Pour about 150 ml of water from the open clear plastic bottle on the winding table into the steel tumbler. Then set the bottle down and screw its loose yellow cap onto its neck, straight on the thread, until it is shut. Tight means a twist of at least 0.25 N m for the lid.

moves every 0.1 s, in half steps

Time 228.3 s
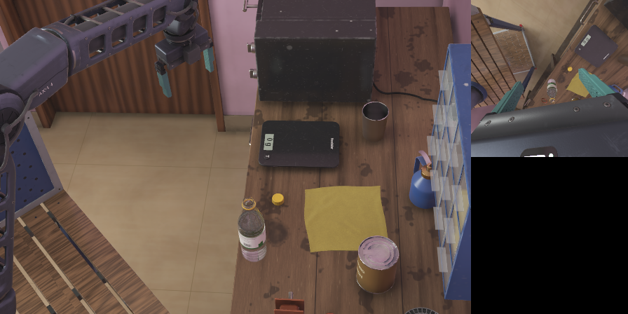C549 R452779551500600500578500563110e384693450

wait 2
R501506496498496498500
R504514491495490497500
R507526484491482496500
R509536476485474495500
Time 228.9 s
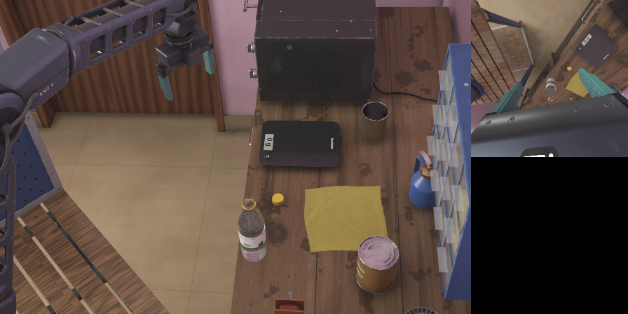C549 R453781550501600498575500567110e384693450

R510546469480466494500
R512556461476458493500
R515562454472450492500e502506518
R518568447466442493500e502508522
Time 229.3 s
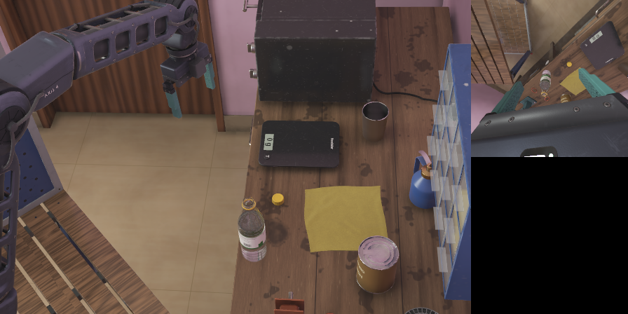C549 R455790543507599485557508582110e385694452

R519568443460434494500e503508526
R522570438456428497500e507510525
R523572434451424500500e508510527
R523570434448420505500e506512529
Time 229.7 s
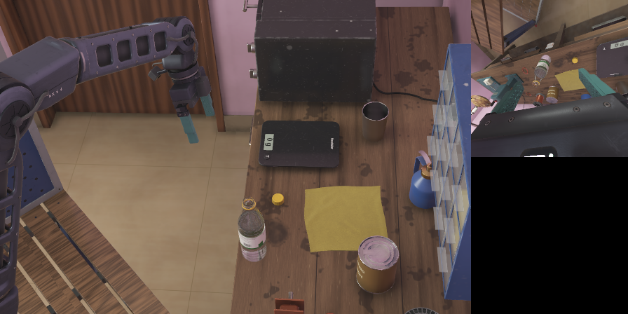C549 R458802533520592467520529594110e386696456

R523568434442416508500e506514531
R525562434437412511500e506514529
R524560436433410514500e506514531
R524554440430412517500e506514531
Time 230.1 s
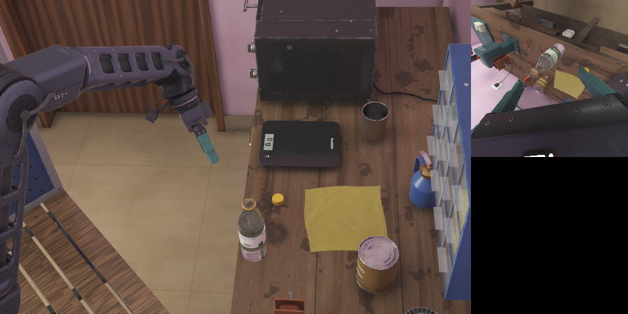C549 R463814521537579450471561574110e387698461

R522550447426414519500e505514532
R519546453423414522500e503516534
R518542458421416524500e503516534
R515536464421420524500e500514531
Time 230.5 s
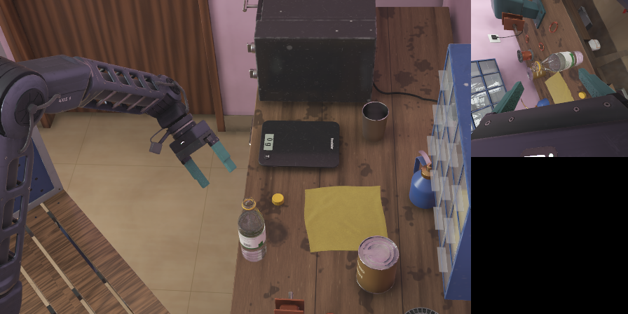C549 R466822513556560443437576517110e388701467

R513534473421426524500e502514530
R508532480423430524500e500516531
R505530487425434524500e500514529
R503528487427440521500e499514527
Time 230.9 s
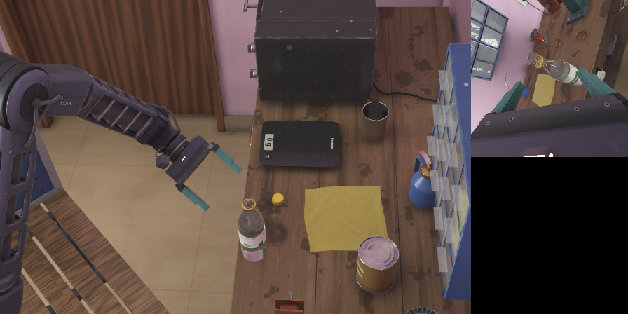C549 R468828508573544447433559455110e388703472

R500526492430446518500e499514527
R497524496436452515500e499512525
R496522499444456514500e498510521
R496520501451462512500
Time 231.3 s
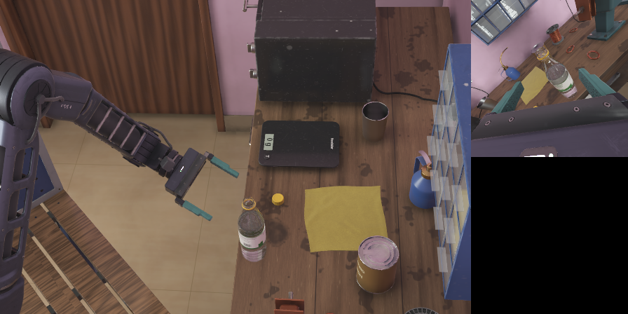C549 R468832507584532457448526419110e388706476

R494516501457470511500
R496512501467476507500
R496510501475482505500
R498506500484488503500
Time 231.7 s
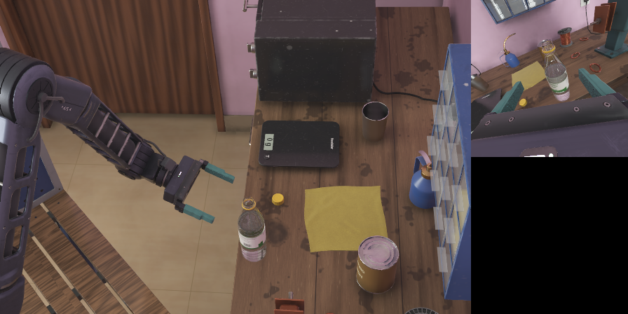C549 R467835508589528464461506408110e388707478

hold
R500502500496498501500
hold
hold
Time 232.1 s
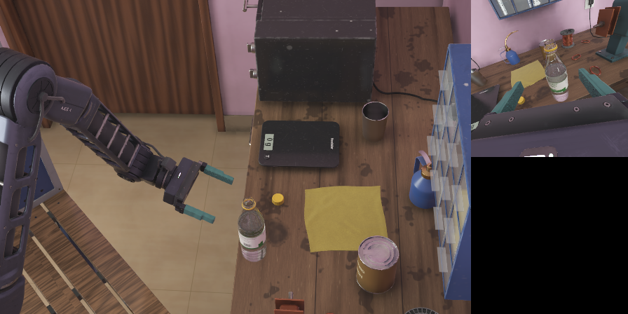C549 R467835508590528466464500407110e388707479

hold
R507512494
R518526486
R532548477
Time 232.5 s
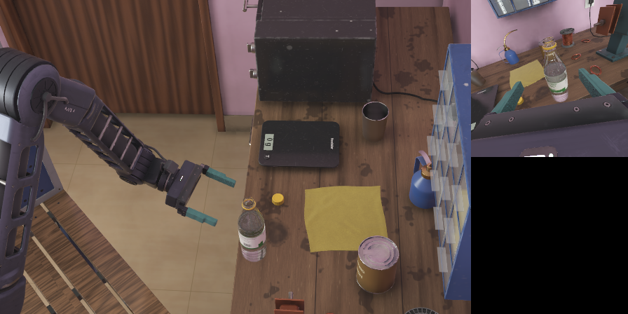C549 R469838506590528465464500407110e389708479

R541562471
R550574467
R554576466500500500473e554550542
R558570466e552550536
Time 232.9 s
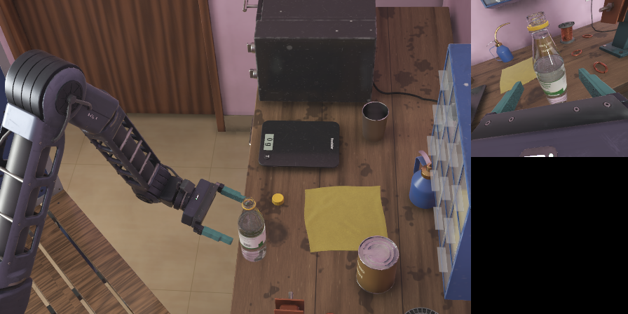C549 R477850501590527465464500407110e398715486

R557560470500500500464e547544529
R554544475
R549532480
R536522486
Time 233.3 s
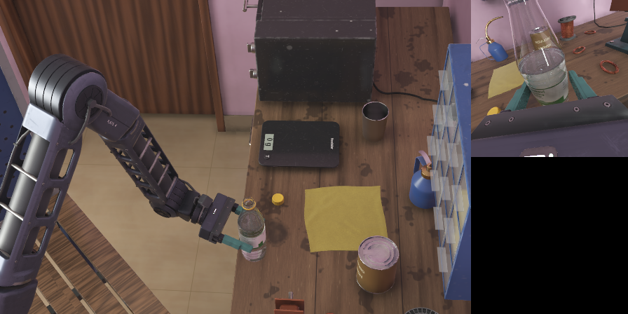C549 R487858496590527465464500407074e406722490

R525516491
R513506495
hold
R502500500
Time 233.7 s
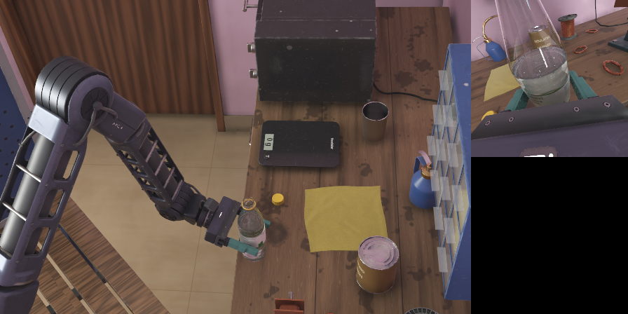C549 R489860495590527465464500407074e408724490

hold
hold
R500498500500500500495
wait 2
R500500500500500500495
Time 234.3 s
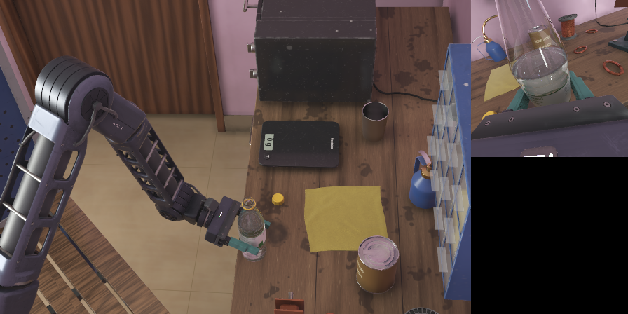C549 R489859495590527465464500407064e408724490

hold
R500500500500500500495
hold
hold
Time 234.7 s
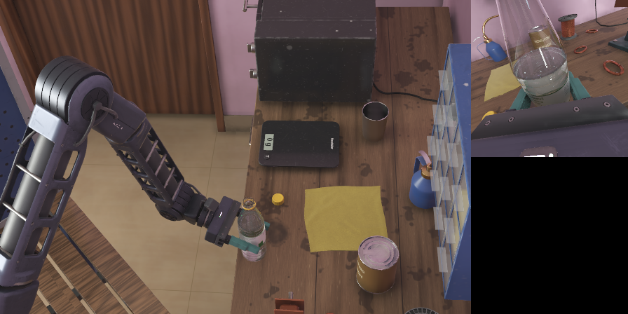C549 R489859495590527465464500407061e408724490

R500500500500500500495
R500500500500500500495
R500500500500500500505
R500500500500500500505
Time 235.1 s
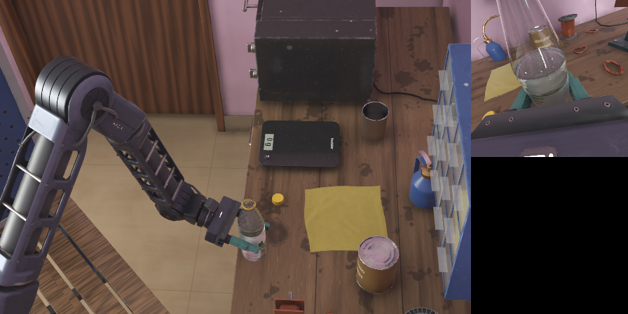C549 R489859495590527465464500407059e408724490

hold
R500500500500500500505
R500492500
R500480500
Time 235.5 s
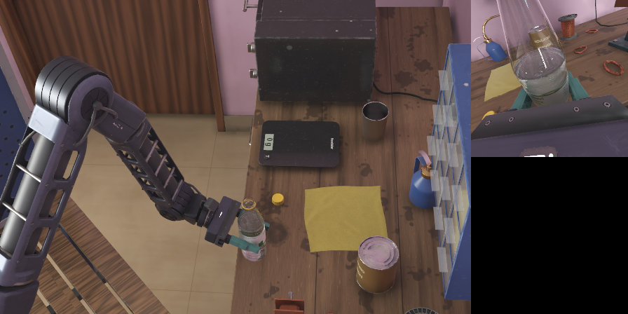C549 R489859496590527465464500407059e408724490

R507464507500498500505
R520452516498498502500
R540450535496496503500
R560460551493494504500
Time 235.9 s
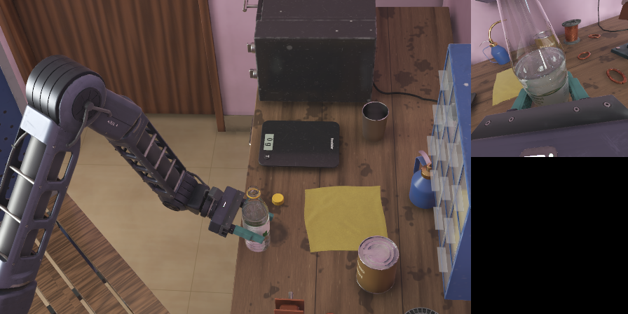C549 R493852499590528466465498406058e406720486

R577472566491492504500
R589482576489490504500e521522514
R596488580489490506500e526530519
R599492584489488506500e529536523
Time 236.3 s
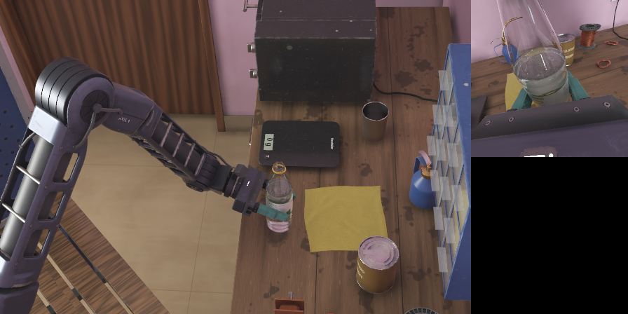C549 R509849512591529469470491405059e409722487

R599494586489488506500
R597494586487488507500
R597494586487490507500
R599494586489490506500
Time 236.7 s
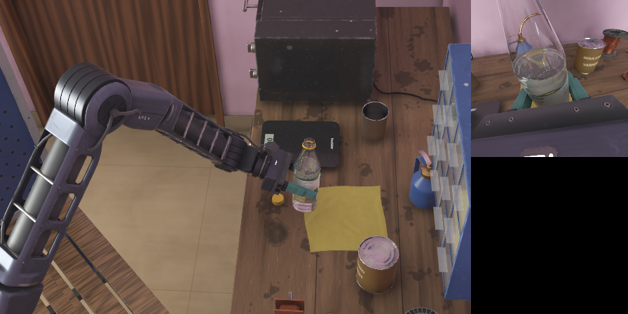C549 R526848526591530472477482404059e416729491

R599494586489488506500
R599494586489488506500
R597494584489488506500
R599492584489488506500
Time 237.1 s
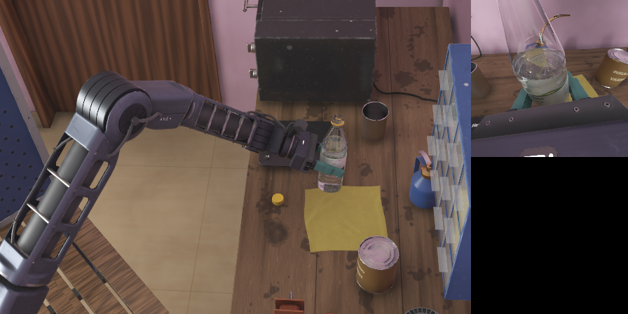C549 R543847541591532476483475405058e423739494

R596494580489490506500
R590494579489490504500
R577496568491492504500
R562496555493492504500
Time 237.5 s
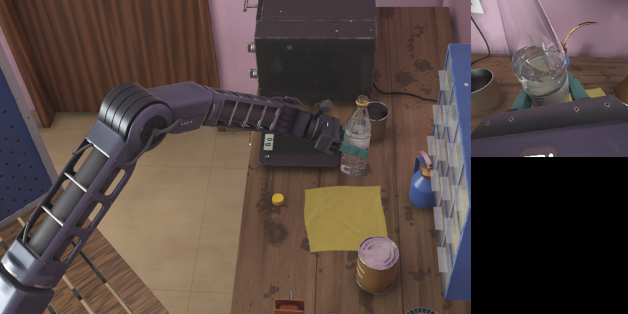C549 R559847554591534478489469406059e431750497

R540496537
R521498520498496500500
hold
hold
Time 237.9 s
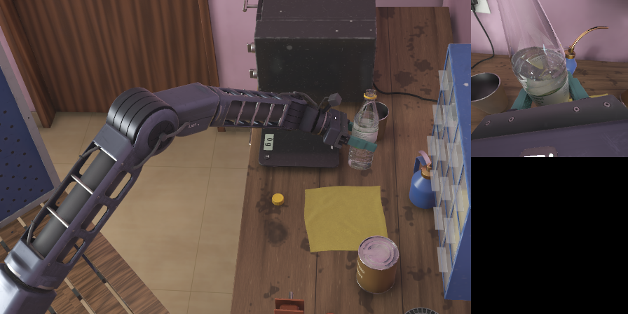C549 R563846557592534480491467406059e434755498

hold
R498498500493500504500
R498498498483500508500
R498500498473500510500
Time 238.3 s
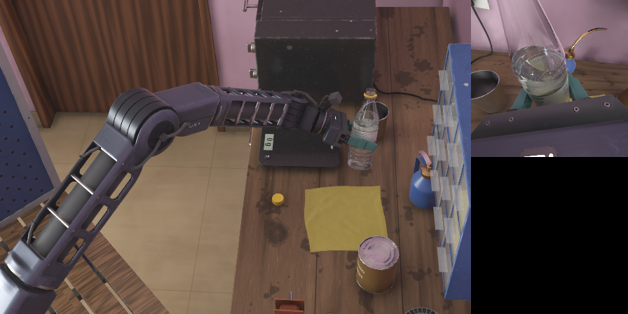C549 R562846557591535478492462408059e434755498

R500502498468500513500
R498506498464500514500
R500506498462500514500
R498510498460500514500
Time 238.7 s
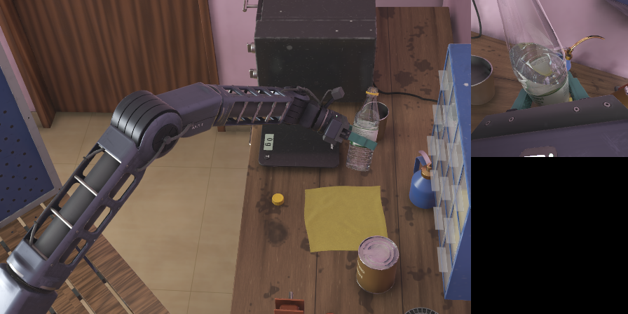C549 R562848557588537470496442418059e435758499

R500514498460500514500
R498516498462500514500
R498516500462500514500
R498518500462500514500
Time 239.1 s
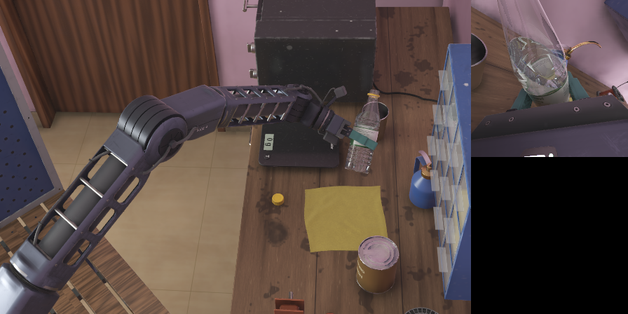C549 R562851557585537461502425434059e437764502

R498518500462500514500
R498514498462500514500
R498514498462500514500
R498510498464500514500
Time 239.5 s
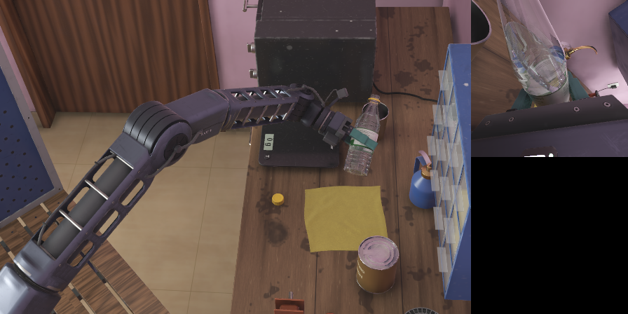C549 R562854556582534453510412453059e438771505

R500510498466500513500
R499504496469500510500
R499502496473500510500
R497498495477500509500
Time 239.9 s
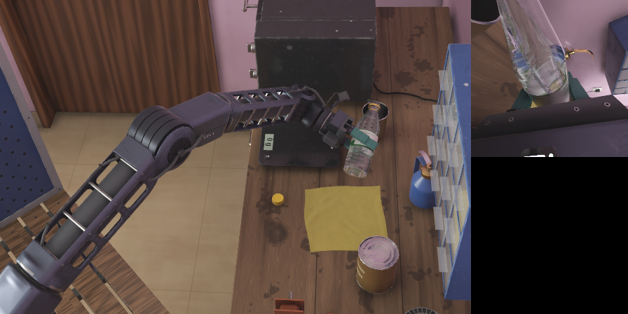C549 R562855556579530447516406470059e439777507

R496490493479500508500
R496488491483500508500
R496488491485500505500
R498490492489500504500
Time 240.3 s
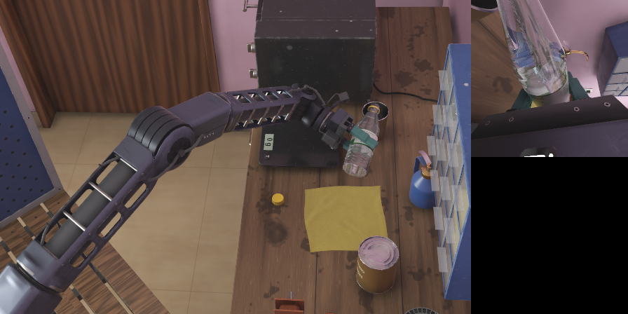C549 R561853554578528444520404480059e439777507

R499492494492500502500
R499492496494500501500
hold
R498494500
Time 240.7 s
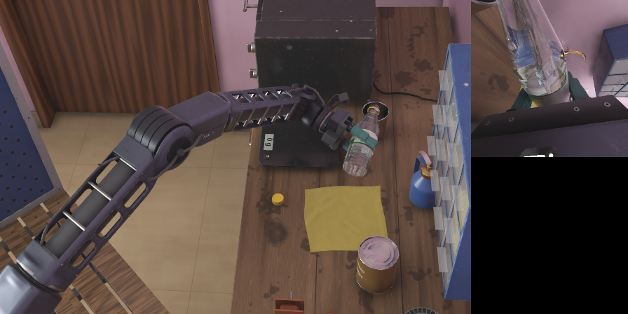C549 R561852554578527443521404483059e439777507

R500496500498500500500
R500496500
R500496500
R500496500498500502500
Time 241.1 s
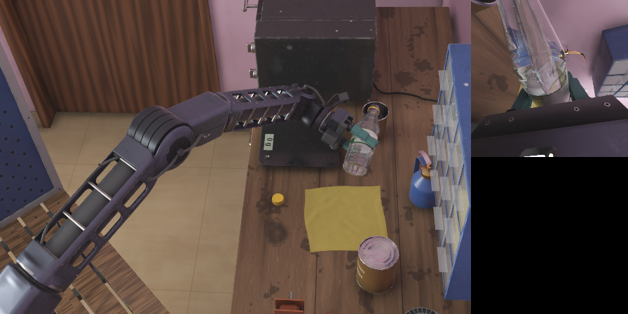C549 R561852554578527443521404484059e439777507

hold
R500496500
R500496498498500500500
hold
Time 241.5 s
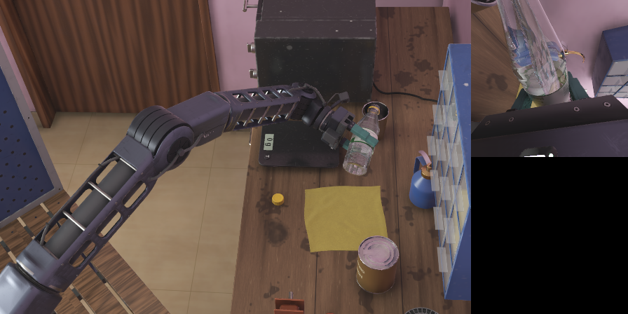C549 R561852554578527443522404485059e439777507

R498496500496500501500
R498496500
hold
R500496500498500500500
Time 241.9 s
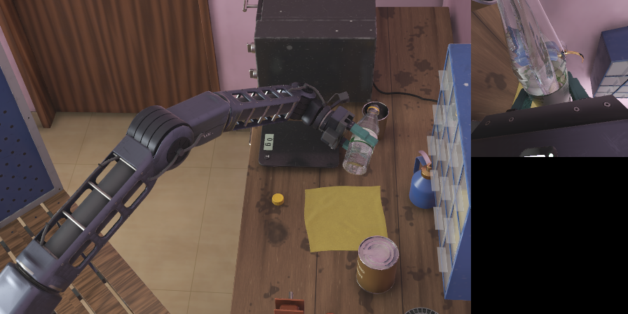C549 R561851554577526442523404486059e439777507

R500496500
R500496500
R500496500498500500500
R500496500
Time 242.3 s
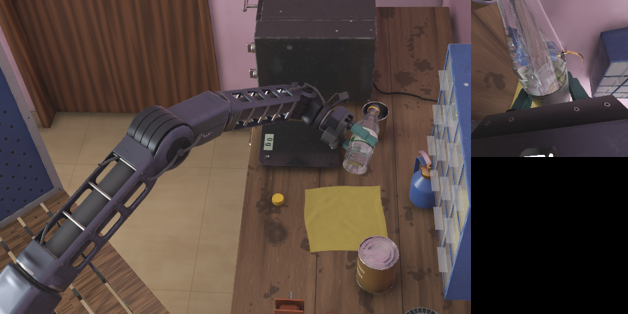C549 R561851554577526442523403488059e439777508

R500496500
R500496500498500500500
hold
hold
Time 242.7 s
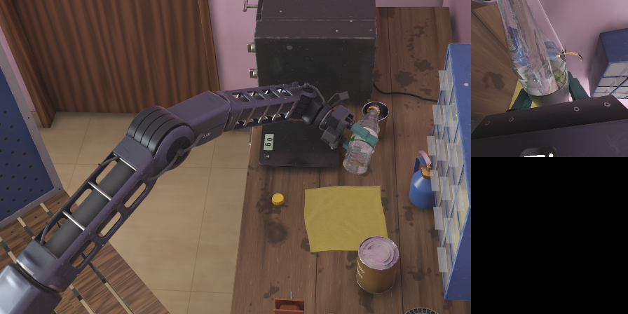C549 R561851554577525442523403489059e438778508

R500498502
hold
hold
hold
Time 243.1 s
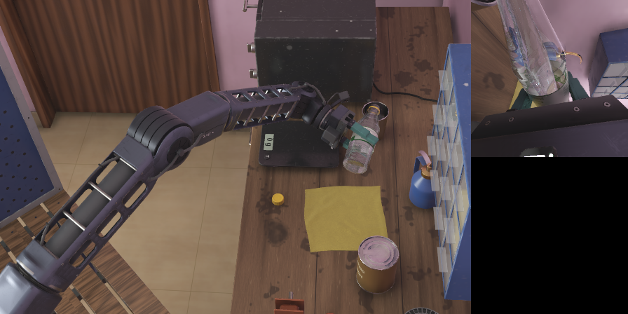C549 R561850554577525442523403489059e439778508

hold
hold
R500498502
hold
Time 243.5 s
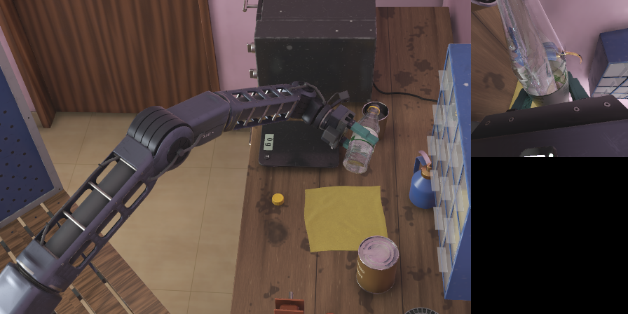C549 R561850554577525442523403489059e439778508

hold
hold
hold
hold
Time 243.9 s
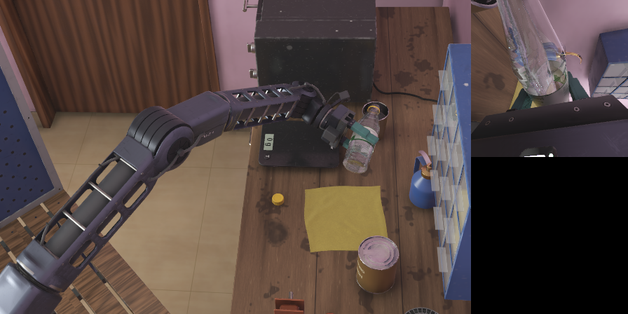C549 R561850554577525442523403489059e439778508

hold
hold
hold
R500500502
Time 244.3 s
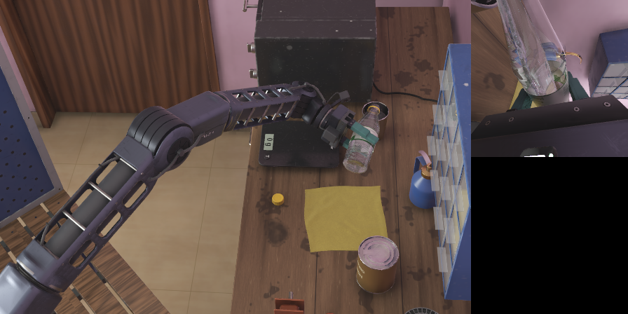C549 R561850554577525442523403489059e439778508

hold
hold
R500498502
R501502506504500499500
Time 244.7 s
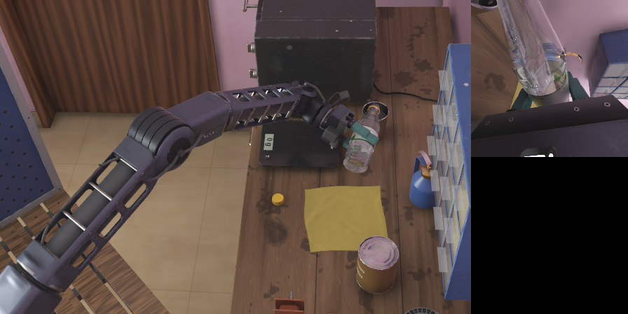C549 R561851554577525442523403489059e439779508

R502508508511500496500
R504516511521500494500
R505518513529500490500
R505512513536500486500
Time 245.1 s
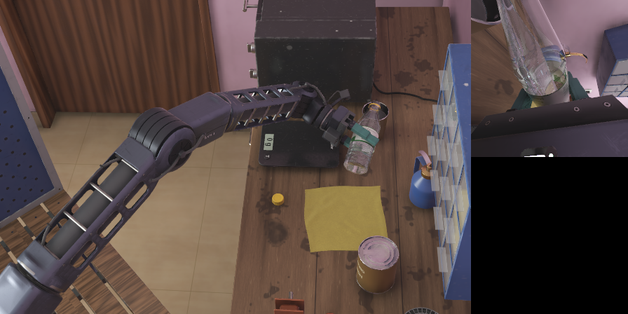C549 R562853557578529445519405476059e439779508

R504504511540500484500
R504494507541500483500
R501490504540500486500
R500490502529500490500
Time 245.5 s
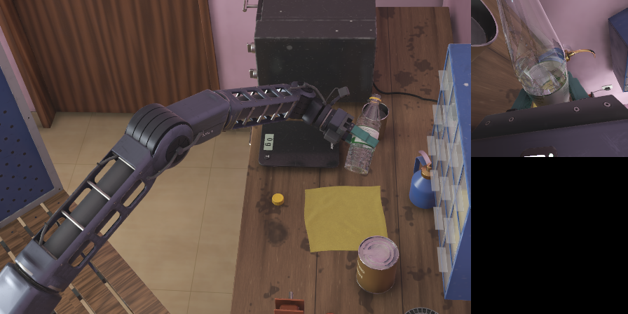C549 R563853558582534453510412454059e439775506

hold
hold
hold
hold
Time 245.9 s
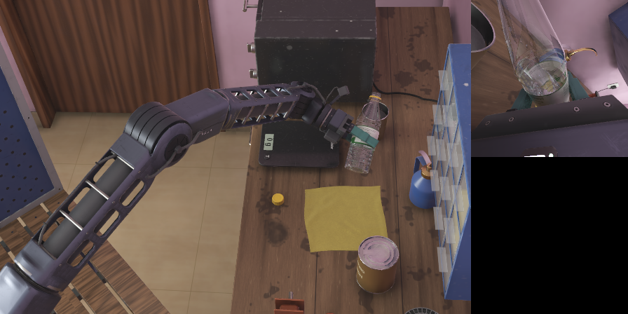C549 R563853558582534454509414451059e438773505

hold
hold
hold
hold
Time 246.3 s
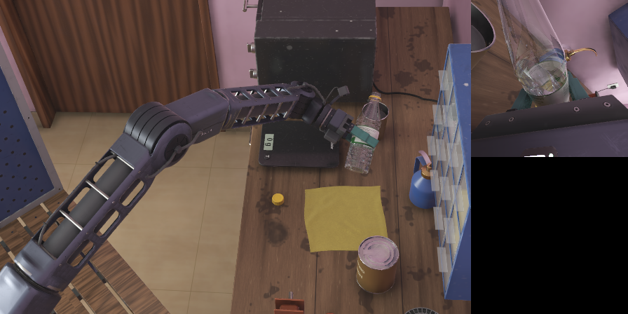C549 R563853558582534454509413451059e438773505

hold
hold
hold
hold
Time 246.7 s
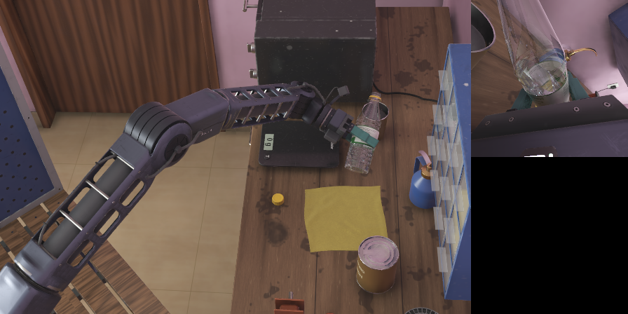C549 R563853558582534454509413451059e438773505

hold
R498496500506500499500
R498492498513500495500
R498488498523500491500
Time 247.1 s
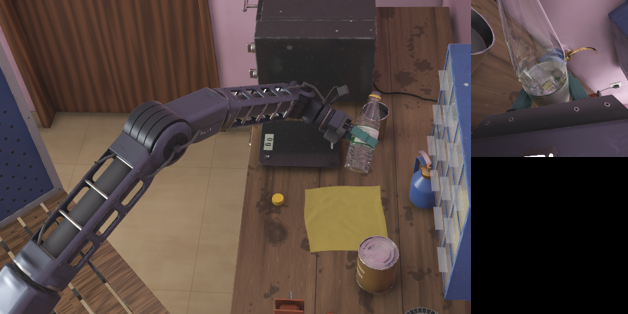C549 R562852558583535456507416447059e438771505

R499486496529500490500
R496484493534500487500
R491482488538502486500
R477482476538504484500
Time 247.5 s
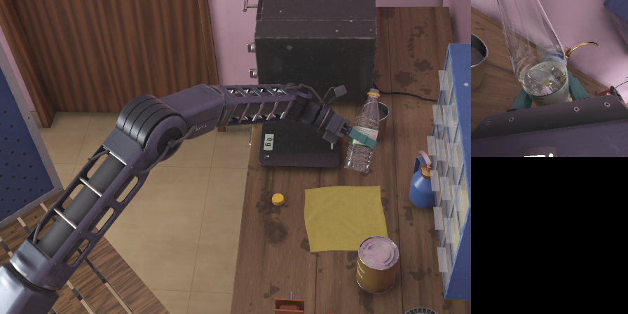C549 R562849557585537463501428430059e436764502

R462488463535508483500
R439492443533514481500
R424496428531518481500
R413496414527522482500
